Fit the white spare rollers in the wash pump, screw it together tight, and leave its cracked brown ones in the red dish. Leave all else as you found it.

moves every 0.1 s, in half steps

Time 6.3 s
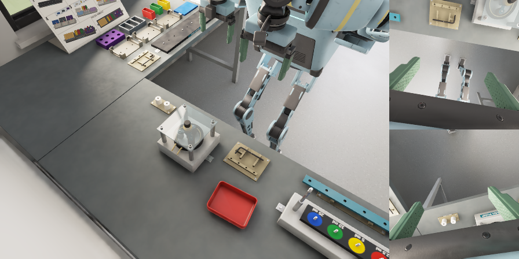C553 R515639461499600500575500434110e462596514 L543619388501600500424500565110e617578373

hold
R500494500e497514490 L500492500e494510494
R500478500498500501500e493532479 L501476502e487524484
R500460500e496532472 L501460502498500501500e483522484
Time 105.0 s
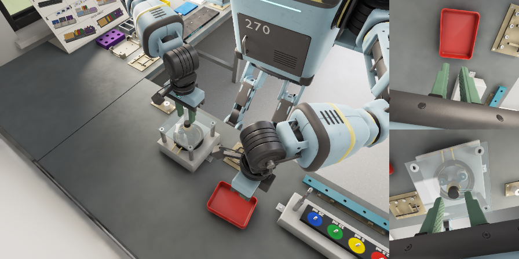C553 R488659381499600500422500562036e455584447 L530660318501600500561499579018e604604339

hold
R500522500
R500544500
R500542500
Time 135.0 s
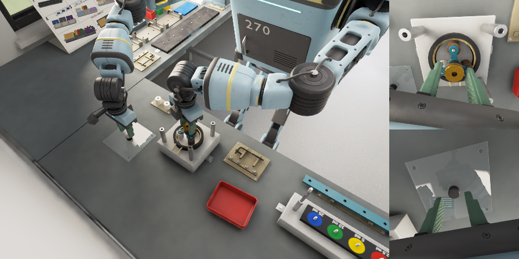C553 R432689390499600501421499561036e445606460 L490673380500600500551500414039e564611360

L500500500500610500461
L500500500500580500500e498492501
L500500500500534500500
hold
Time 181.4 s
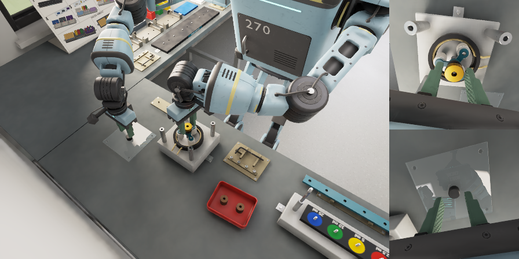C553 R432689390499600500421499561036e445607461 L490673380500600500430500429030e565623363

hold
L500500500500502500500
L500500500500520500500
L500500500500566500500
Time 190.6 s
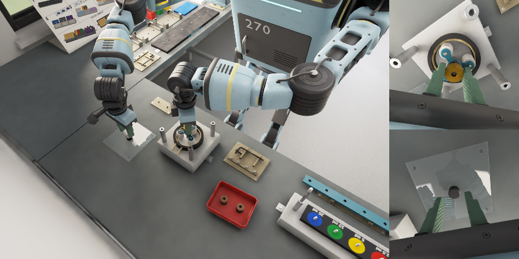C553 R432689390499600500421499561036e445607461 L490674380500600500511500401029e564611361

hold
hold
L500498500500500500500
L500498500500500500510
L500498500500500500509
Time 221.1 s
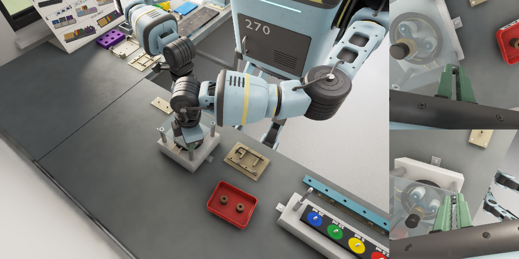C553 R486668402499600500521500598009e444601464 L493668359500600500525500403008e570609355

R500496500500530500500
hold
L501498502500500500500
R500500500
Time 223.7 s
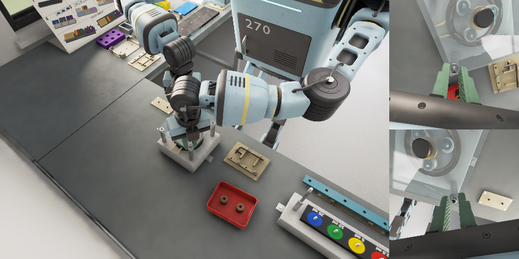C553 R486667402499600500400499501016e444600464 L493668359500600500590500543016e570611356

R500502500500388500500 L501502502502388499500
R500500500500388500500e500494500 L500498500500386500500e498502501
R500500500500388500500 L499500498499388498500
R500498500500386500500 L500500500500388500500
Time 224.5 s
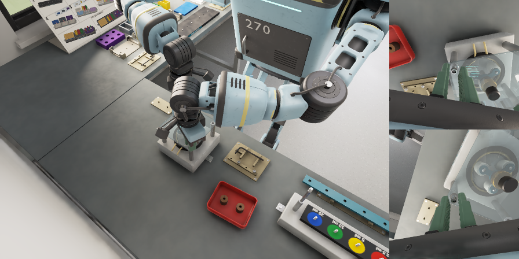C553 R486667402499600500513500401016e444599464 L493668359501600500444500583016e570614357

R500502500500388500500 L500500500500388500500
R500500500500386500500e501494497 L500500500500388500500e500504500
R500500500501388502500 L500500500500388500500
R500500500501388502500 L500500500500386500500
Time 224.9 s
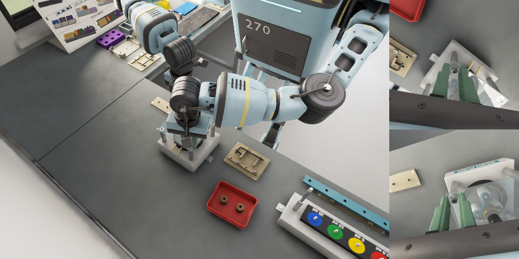C553 R486667402499600500583501445016e444599464 L493668359501600500401501512016e569615357

R500500500500386500500 L500500500501386502500
R500500500500386500500e500494500 L500500500500388500500e503508501
R500500500500388500500 L500500500500388500500
R500500500502402499484 L500500500500400500484
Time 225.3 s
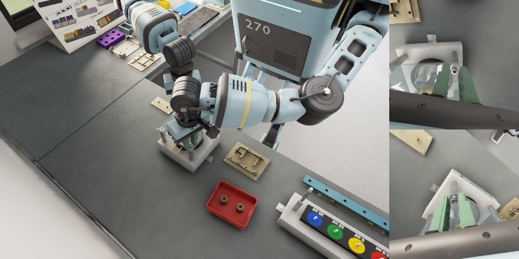C553 R486667402499600500597501526016e444598464 L493668359500600500425500434016e570618358

R500500500502444499500 L500500500500444500500
hold
hold
R500500500498516501500 L501500502500516500500
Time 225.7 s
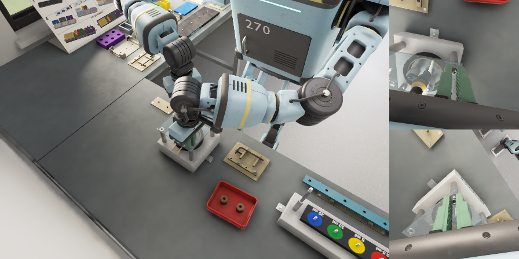C553 R486667402500600501592500539009e444598463 L493668359500600500435500424008e570619358

R500500500498558501500 L501500502500558500500e501488497
R500500500500596500500 L501500502500596500500
R499500498500610500500e501496497 L501500502500610500500
R499500498500612500500 L501500502500614500500
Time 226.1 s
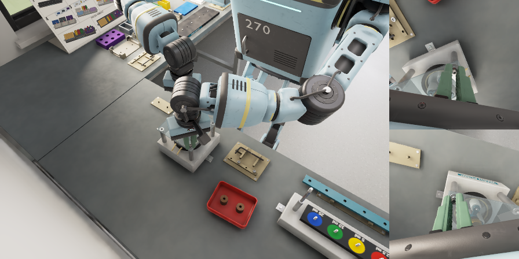C553 R486667402499600500595501470009e444598463 L493668359500600500401500483008e570617357

R499500498500612500500 L501500502500614500500
R497500499500612500500 L501500502500614500500e499486498
R497500499498614501500 L501500502500616500500
R497500499498612501500 L501500502500614500500
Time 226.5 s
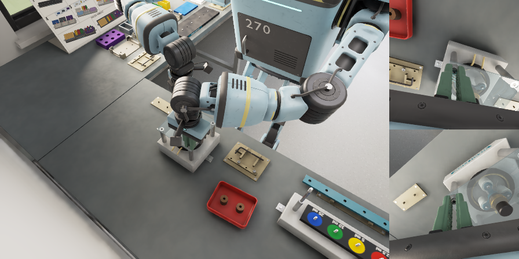C553 R486668402499600500540500408009e444599464 L493668359500600500423500564008e570615357

R497500499500612500500e500500500 L501500502499614498500
R497500499500612500500 L501500502499614498500
R498500501500614500500 L501500502500614500500e498488496
R498500501500614500500 L501500502500614500500
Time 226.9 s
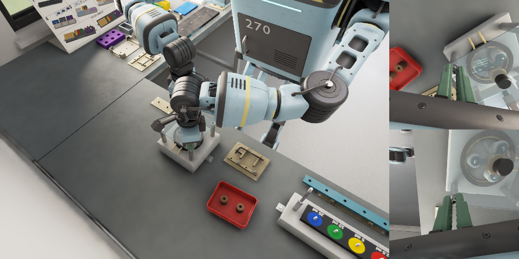C553 R486668402500600500457500410009e444600464 L493668359500600500497500600008e570613356

R498500501501612502500 L501500502499614498500
R498500501501612502500e500496500 L501500502499614498500
R498500501500614500500 L501500502500614500500
R498500501500612500500 L501500502500614500500e499490498
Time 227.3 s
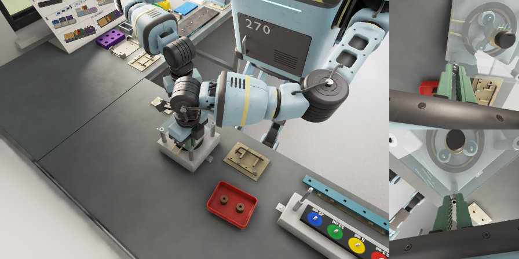C553 R486668402500600500404500474009e444600464 L493668359500600500574500567008e570612356

R498500501501612502500 L501500502500614500500
R498500501501614502500 L501500502500614500500
R499500503500612500500e498500501 L501500502500612500500
R499500503500612500500 L501500502500612500500e499490498
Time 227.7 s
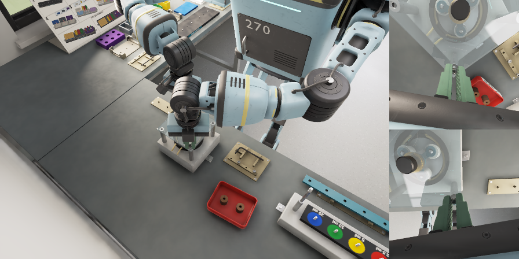C553 R486668402499600500417499555009e444601464 L493668359500600500599500488008e570611356

R499500503500612500500 L501500502500612500500
R499500503500614500500 L501500502500614500500
R501500502500614500500 L501500502500614500500
R501500502500612500500 L501500502500612500500e499492498
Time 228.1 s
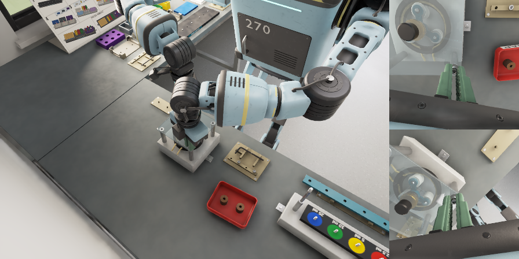C553 R486668402499600500488500599009e444602464 L493668359500600500555500417008e570610356

R500500500500604500500e499500498 L501500502500604500500
R500500500502564499500 L501500502500566500500
R500500500500522500500
R500500500500504500500
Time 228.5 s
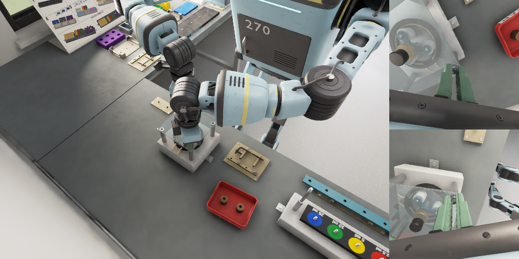C553 R486668402499600500527500596009e443602464 L493668359500600500519500402008e570609355

L501500502500500500500
R500500500500500500510 L501500502500500500510
R500500500500500500508 L501500502500500500508
hold
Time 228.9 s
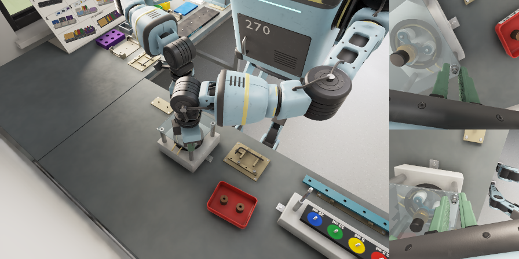C553 R486668402499600500527500596017e443602464 L493668359500600500518500402016e570609355

hold
R500500500500492500500 L500500500500492500500
R500500500500452500500 L500500500500452500500
R500500500500410500500 L500498500500410500500
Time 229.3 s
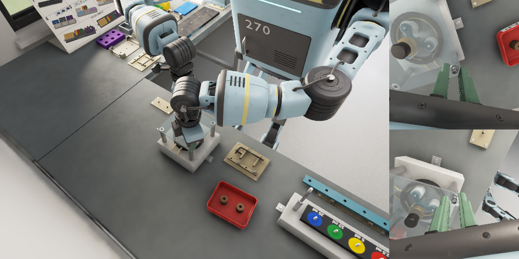C553 R486668402499600500502500600017e443602464 L493668359500600500542500409016e570609355

R500500500500390500500e502492499 L499500498499390498500e497500504
R500500500500388500500 L499500498499388498500
R500498500500388500500 L500498500500388500500
R500500500500388500500 L500502500500386500500
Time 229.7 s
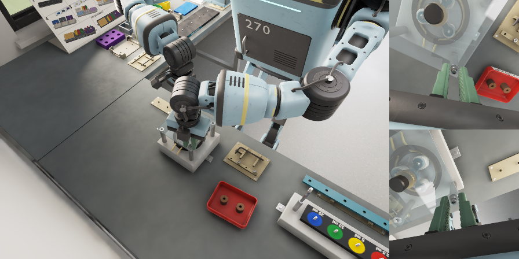C553 R486668402499600500426499568017e444601464 L493668359500600500596500472016e570610356

R500500500500386500500e500494500 L500500500500386500500e500502500
R500500500500388500500 L500500500500388500500
R500498500500388500500 L500500500500388500500
R500500500500388500500e500494500 L500502500500388500500e501504502
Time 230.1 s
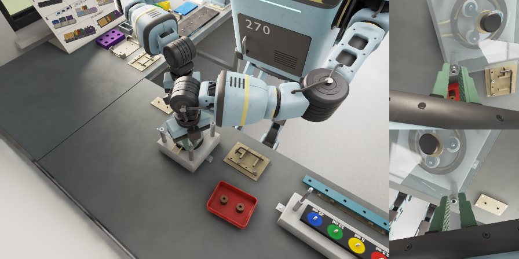C553 R486667402499600500401499489017e444601464 L493668359501600500584500554016e570611356

R500500500500386500500 L500500500500388500500
R500500500500386500500 L500498500500386500500
R500502500500388500500 L501500502500388500500
R500500500500388500500e500494500 L500500500500388500500e500502500
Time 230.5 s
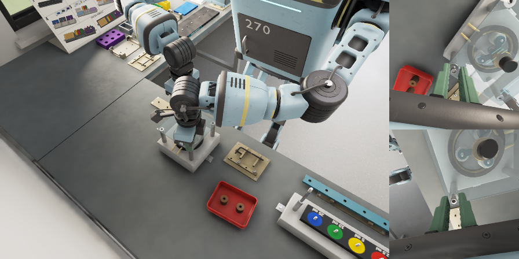C553 R486668402499600500444499417017e444600464 L493668359500600500514500599016e570613356

R500498500500388500500 L500500500500386500500
R500498500500386500500 L500500500500386500500
R500500500500386500500 L500500500500388500500
R500500500500388500500e501494497 L500500500500388500500e500504500
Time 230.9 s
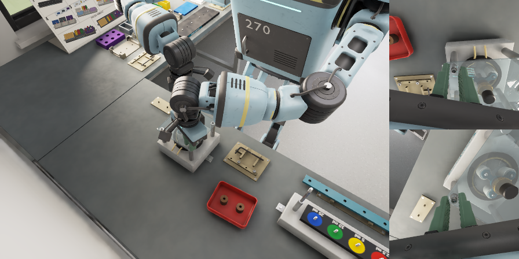C553 R486667402499600500526500403017e444600464 L493668359501600500434501575016e570614357

R500500500500388500500 L500500500500386500500
R500500500500386500500 L500500500500386500500
R500500500500386500500 L500500500500388500500
R500500500501388502500e503494496 L500500500500388500500e503506501
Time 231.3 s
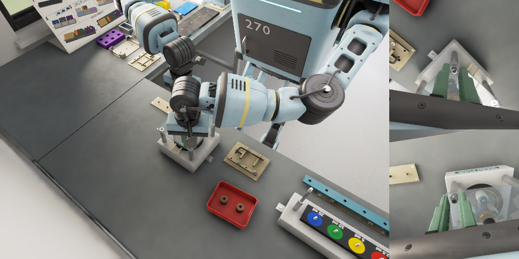C553 R486667402499600500590500456017e443599464 L493668359501600500400501499016e569616357

R500500500501388502500 L500500500500386500500
R500500500500388500500 L500500500500388500500
R500500500502390499484e500496500 L500502500500392500484
R500500500500426500500 L500500500500426500500
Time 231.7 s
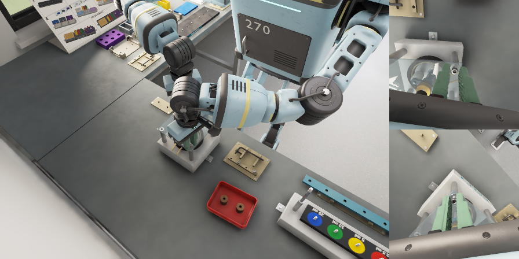C553 R486667402499600501594500535009e444598463 L493668359500600500432500427016e569618358

R500500500500472500500 L500498500500470500500
L500500500
hold
hold
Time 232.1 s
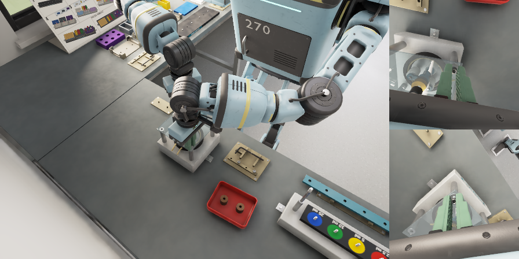C553 R486667402499600500592500540009e444598463 L493668359500600500437500423009e569619358

R500500500500502500500 L501500502500504500500
R500500500500538500500 L501500502500540500500
R500500500500584500500 L501500502500584500500e502486495
R499500498500606500500 L501500502500608500500
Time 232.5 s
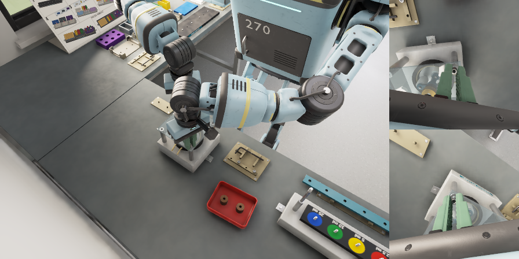C553 R486667402499600500600501500009e444598463 L493668359500600500411500455009e570617358

R499500498500612500500 L501500502500614500500
R499500498500612500500e500498500 L501500502500612500500
R499500498498612501500 L501500502502612499500
R497500499498614501500 L500500500502614499500e499486498
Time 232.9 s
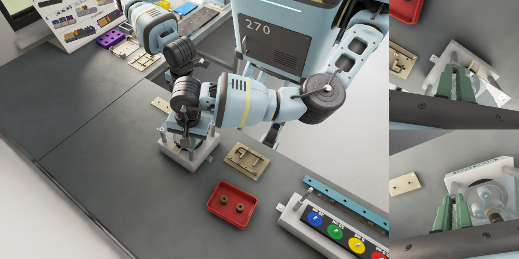C553 R486667402499600500566501425009e444599463 L493668359500600500408500538009e570616357

R497500499500614500500 L500500500500614500500
R497500499500612500500 L500500500500612500500
R497500499500612500500e500498500 L500500500500614500500
R497500499500614500500 L500500500500614500500
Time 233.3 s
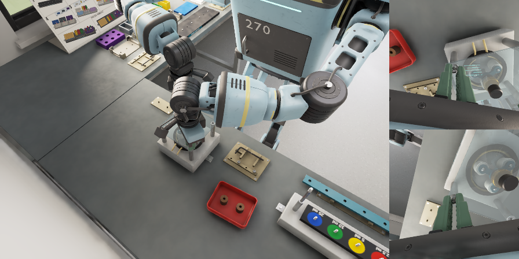C553 R486667402500600500486500401009e444599464 L493668359501600500469500595009e570614357

R498500501501614502500 L500500500500612500500e499488498
R498500501501612502500 L500500500500612500500
R498500501500612500500 L501500502500612500500
R498500501500612500500e499500503 L499500503500612500500
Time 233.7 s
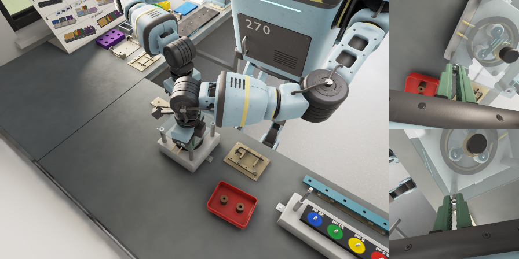C553 R486668402500600500416500446009e444600464 L493668359501600500551500586009e570612356

R498500501500612500500 L499500503500612500500
R498500501501614502500 L499500503500614500500
R498500501501614502500 L499500503500614500500e501490497
R499500503500612500500e500498500 L499500503500612500500
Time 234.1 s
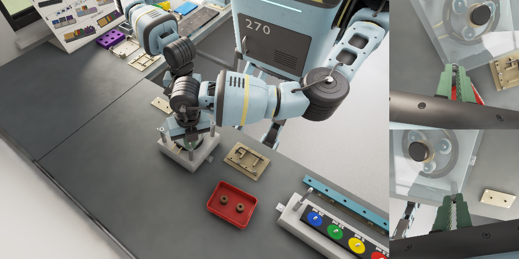C553 R486668402499600500404499529009e444601464 L493668359501600500599499517009e570611356

R499500503500612500500 L501500502500612500500
R499500503500612500500 L501500502500614500500
R499500503500612500500 L501500502500612500500
R501500502500614500500e500500500 L501500502500612500500e501494497
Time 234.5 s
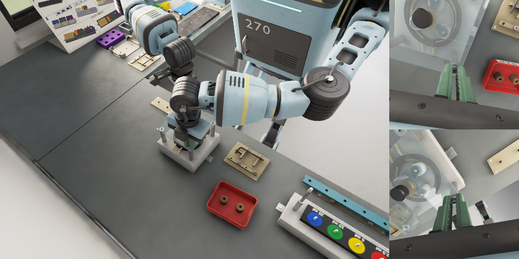C553 R486668402499600500459500591009e444602464 L493668359500600500578500437009e570610356

R501500502500614500500 L501500502500614500500
R501500502500612500500 L501500502500612500500
R500500500500582500500 L501500502500582500500
R500500500500536500500 L501500502500538500500
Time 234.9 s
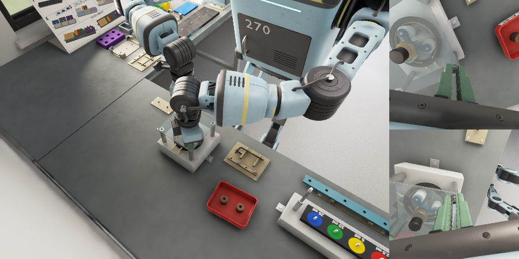C553 R486668402499600500526500596009e444602464 L493668359500600500520500402009e570609356

hold
hold
R500500500500500500510 L501500502500498500510
R500500500500500500508 L501500502500498500507
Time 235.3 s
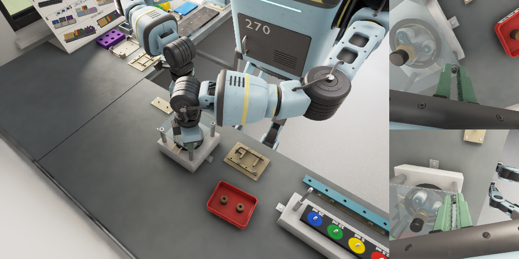C553 R486668402499600500527500596015e444602464 L493668359500600500518500402017e570609356

hold
hold
R500500500500488500500 L500500500500490500500
R500500500500448500500e499492498 L500500500500448500500e498496501
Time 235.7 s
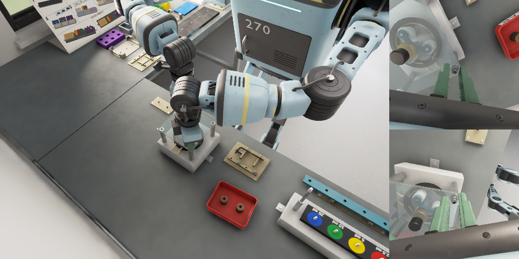C553 R486668402499600500519500598017e444602464 L493668359500600500527500404016e570609356

R500500500500408500500 L500500500500406500500
R500500500500390500500 L500500500500390500500
R500500500500386500500 L500502500502388499500e498502501
R500500500500388500500 L500500500500388500500
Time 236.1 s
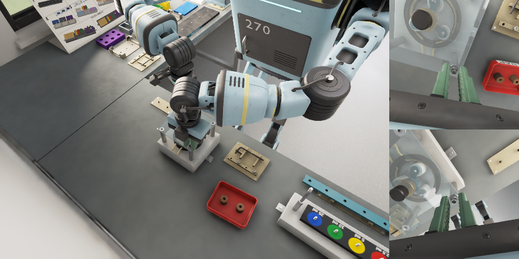C553 R486668402499600500441499580017e443602464 L493668359500600500589500454016e570610356

R500500500500388500500e501490497 L500498500500388500500
R500498500500388500500 L500500500500386500500
R500498500500388500500 L500500500500388500500
R500500500500388500500 L500500500500388500500e499502503
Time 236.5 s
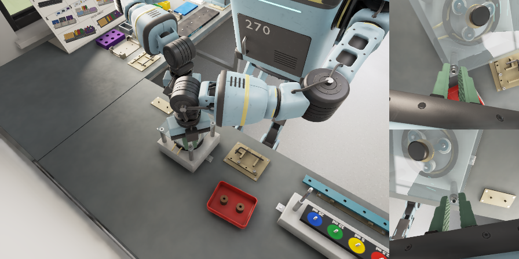C553 R486667402499600500400499508017e443600464 L493668359500600500593500537016e570611356

R500502500500386500500 L500500500500386500500
R500500500500386500500 L500500500500388500500
R500502500500388500500e499494498 L500502500500388500500e498506501
R500498500500388500500 L500500500500388500500
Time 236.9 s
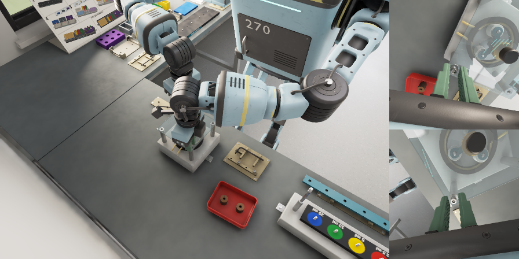C553 R486668402499600500429500430017e444600464 L493668359500600500532500595016e570612356

R500498500500388500500 L500500500500388500500
R500500500500388500500 L500500500500388500500e500504500
R500500500500388500500 L500500500500388500500
R500500500500388500500e502492499 L500500500500388500500
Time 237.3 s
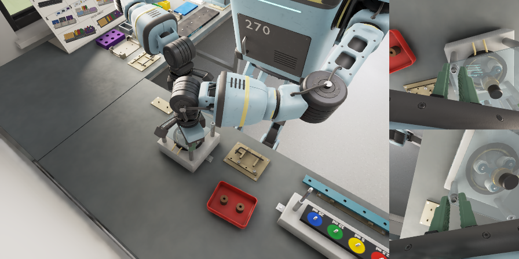C553 R486668402499600500507500400017e444600464 L493668359501600500450501586016e570613356

R500500500500388500500 L500500500500386500500
R500500500500388500500 L500500500500386500500
R501502502500386500500 L502502499502388499500e502508499
R500500500500388500500 L500498500501388502500
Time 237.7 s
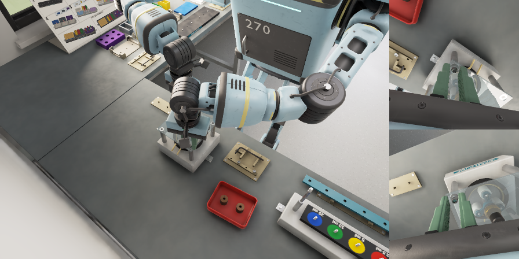C553 R486668402499600500580501440017e444599464 L493668359501600500402501518016e569615357

R500500500500388500500e501492497 L500498500500388500500
R500498500500388500500 L500500500500388500500
R500498500500386500500 L500500500500386500500
R500500500501392502484 L500500500500392500484e501506502
